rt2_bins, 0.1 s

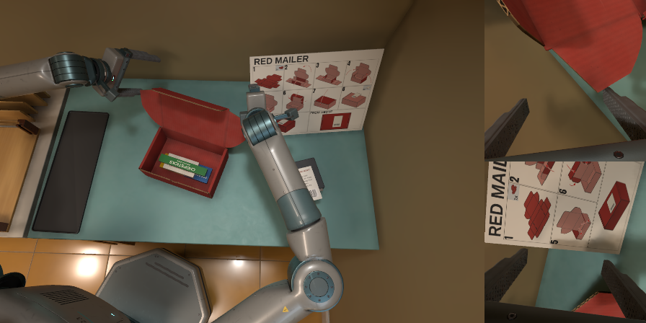R 821 -150 1005, 59 31 -74, -63 -40 -67, 115. L 775 209 1007, 65 -17 -74, -70 26 -67, 114. Base. Camera 395 -320 1759, 31 15 -94, 44 -90 0

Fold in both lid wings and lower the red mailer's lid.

0 128 128 128 128 128 128 27 128 127 128 128 128 128 27 128 128 128
